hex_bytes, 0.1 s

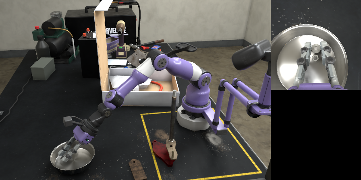R -245 621 673, -67 66 -34, -56 -14 82, 18. Camera 658, 0 48 88, 100 0 0

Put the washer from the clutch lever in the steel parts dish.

800800800800800800A40
